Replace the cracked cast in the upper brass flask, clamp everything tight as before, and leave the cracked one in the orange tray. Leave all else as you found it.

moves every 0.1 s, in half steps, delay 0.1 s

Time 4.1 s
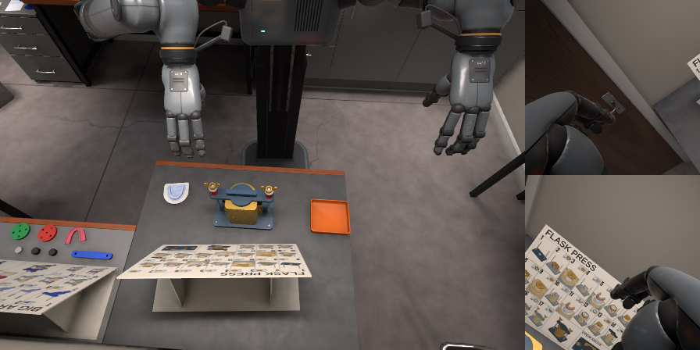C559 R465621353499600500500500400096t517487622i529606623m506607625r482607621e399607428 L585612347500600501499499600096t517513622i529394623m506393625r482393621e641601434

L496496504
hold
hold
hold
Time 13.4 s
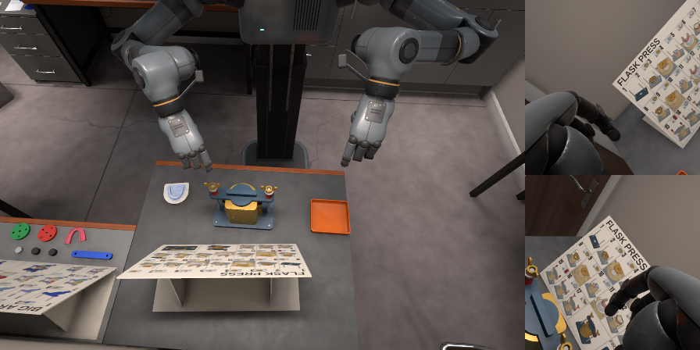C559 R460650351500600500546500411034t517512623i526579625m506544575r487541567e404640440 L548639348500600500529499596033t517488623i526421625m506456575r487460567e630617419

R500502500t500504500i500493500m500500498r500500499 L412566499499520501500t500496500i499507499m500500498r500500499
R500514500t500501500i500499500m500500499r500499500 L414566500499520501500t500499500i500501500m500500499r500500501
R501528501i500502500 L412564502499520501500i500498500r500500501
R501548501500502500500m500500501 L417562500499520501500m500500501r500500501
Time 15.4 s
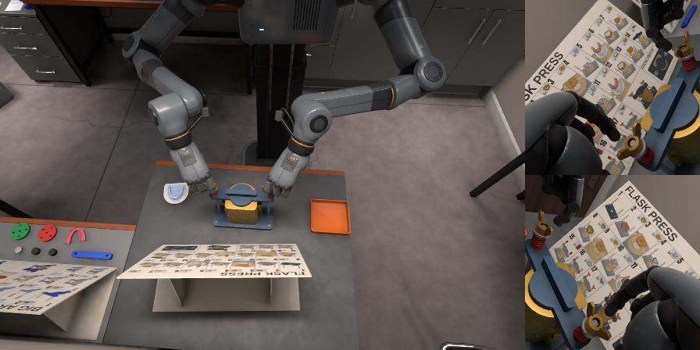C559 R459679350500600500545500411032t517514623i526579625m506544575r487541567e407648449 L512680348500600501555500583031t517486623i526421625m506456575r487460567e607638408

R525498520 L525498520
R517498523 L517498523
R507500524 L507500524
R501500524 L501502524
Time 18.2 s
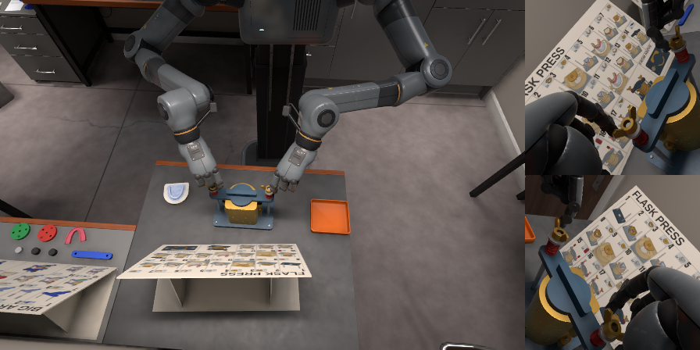C559 R463679357500600500545500411034t517514623i527583625m506544575r487541567e406649454 L516680355499600500555500583035t517487623i527414625m506456575r487460567e613639413

R457498531i500498500 L457500533i499508499
R450500504i500495500 L446498508i499507500
R451500478i500493500 L445498484e455496468
R467500457i500494500 L464500463
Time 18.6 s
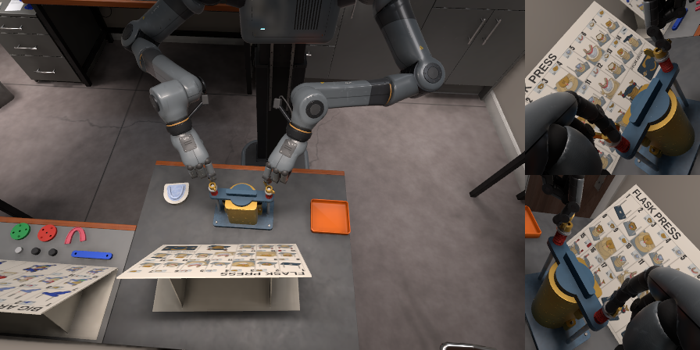C559 R457678360500600500546500411034t517513623i527583625m506544575r487541567e403646459 L509680358499600500555500584029t517487623i526425624m506456575r487460567e608641411

R491502445500502500500i500495499 L489502449i500497500
R520502452 L519502451i501495500
R546502472i500502500 L543500467i501493501
R555500499i501505501 L558500494i501493501
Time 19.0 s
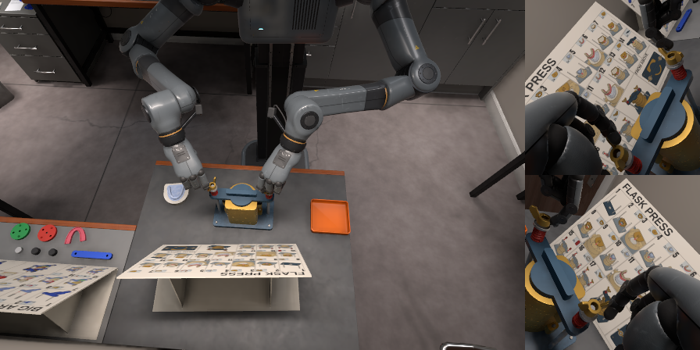C559 R456678351501600500545500411029t517513623i526573624m506544575r487541567e405646452 L508680349500600501556500583029t517486623i526425624m506456575r487460567e604638407

R551498526i501506501 L553498520
R531496546i501505501 L532498541
R502496554i500503500 L506498552i500503500
R471498542 L475500546i500505500
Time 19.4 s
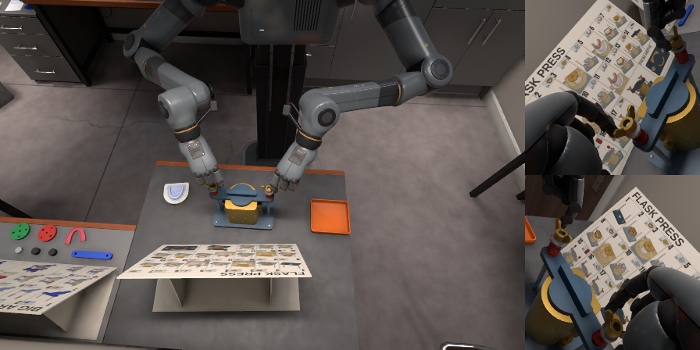C559 R464678356500600500545500410033t517514624i527582625m506544575r487541567e406649452 L517680354499600500555500583034t517486623i527415625m506456575r487460567e612638412

R450500523i500497500 L453500529i499507500
R448500495i500495500 L445498504i499507499
R454502470i500494500 L448498478
R475500452i500493499 L468500459
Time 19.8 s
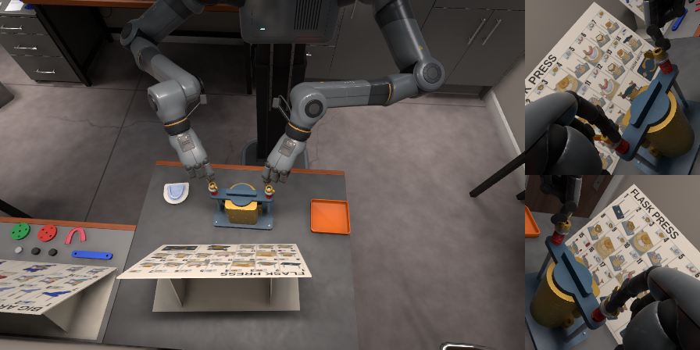C559 R456678359500600500546500411034t517513623i527583625m506544575r487541567e403646459 L509679358500600500555500584029t517487623i526425624m506456575r487460567e608641411

R501500446 L495502449i500496501e487484481
R530502459 L525502454i501494501
R550502479i500504501 L548500472i501494501
R555500508i501505501 L558500499i501495500
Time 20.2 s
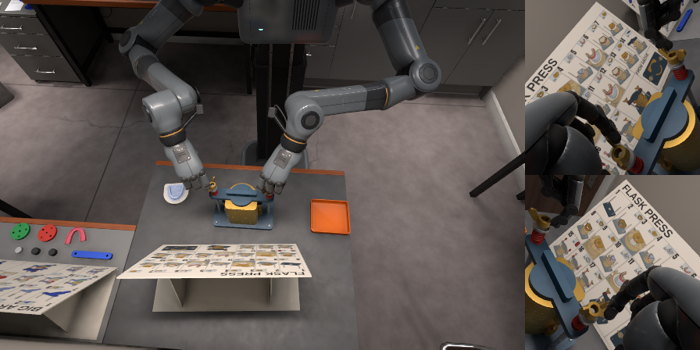C559 R456678351500600500545500411029t517513623i526573624m506544575r487541567e405646451 L508679349500600501556500583030t517486623i526423625m506456575r487460567e604638407

R546498533i501506501 L551498526i500498500
R523498550i501505500 L529498544
R492496552i500502500 L499498551i500504500
R464498538i500499500 L470498543i500506500
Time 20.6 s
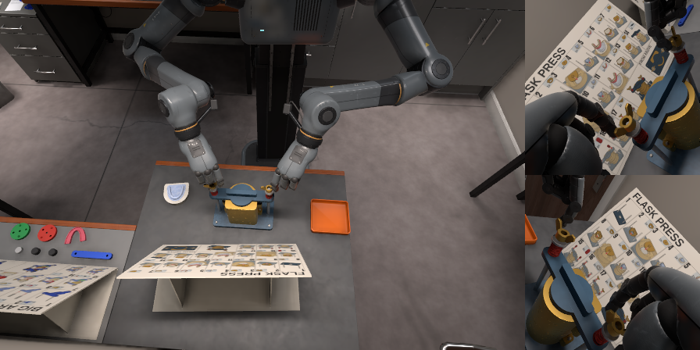C559 R464678357500600500545500411033t517514624i527583625m506544575r487541567e406648452 L517679354499600500555500583034t517486623i527415625m506456575r487460567e613638412

R447500515i500496500 L449498525i499507500
R449500488 L445500498
R458500463i500494500 L452500471i500501500
R484500449i500494500 L474500456
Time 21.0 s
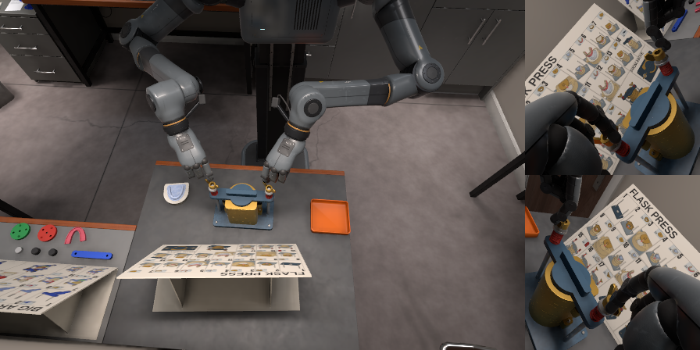C559 R455677359500600500546500411033t517513623i527581625m506544575r487541567e403645459 L508679357500600500555500584029t517487623i526425625m506456575r487460567e607640410

R511502448 L502500448i500496500
R537502464 L530502457i501495500e516484499
R552500488i501504500 L551500478i501494501e535484510
R552498516i501505500 L557498504
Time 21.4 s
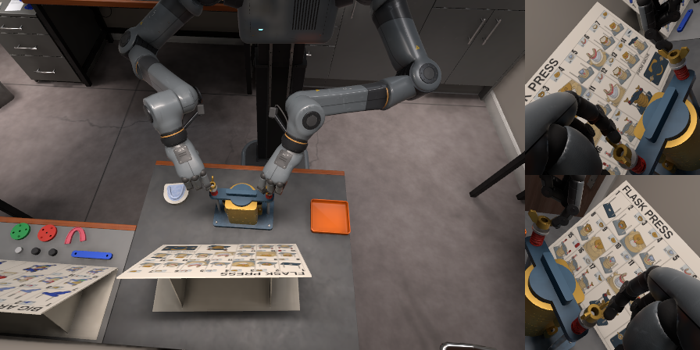C559 R457677351500600500545500411029t517513623i526574625m506544575r487541567e405646450 L509679349500600501556500583030t517486623i526423625m506456575r487460567e605638407

R539496540i501506500 L546498530i500498500
R524490541 L523500547
R510476524 L495500552i500504500
R499470496i500499500 L468500539i500505500
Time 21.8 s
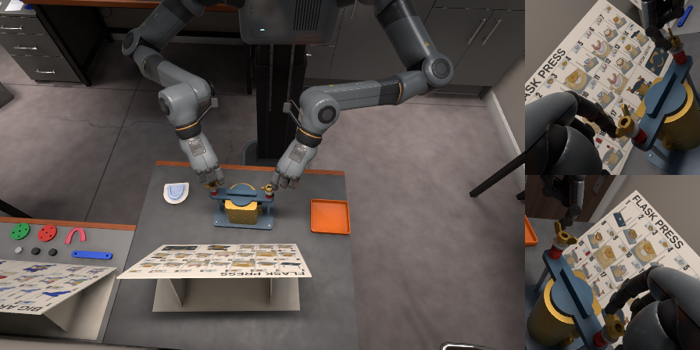C559 R465676357500600500545500411032t517514624i527580625m506544575r487541567e405648452 L516679355499600500555500583033t517486623i527417625m506456575r487460567e613638412

R496476473 L450500515
R495486460 L456492498
R496494459 L477474494
R499498473 L493468484
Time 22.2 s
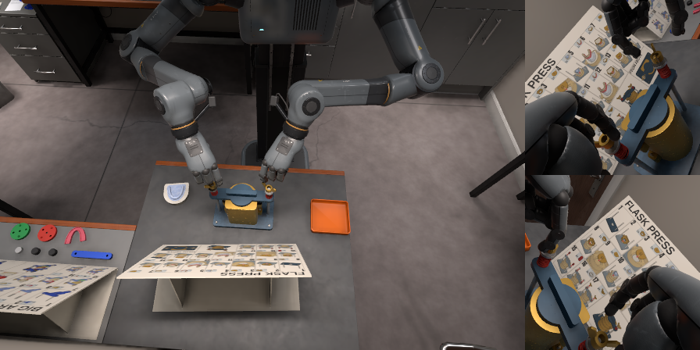C559 R464671351500600500545500411032t517513623i526579625m506544575r487541567e406646447 L508677358500600501555500583032t517487623i527421625m506456575r487460567e607640410

L493474465
L489486455
L485494453
R499500499 L489498466
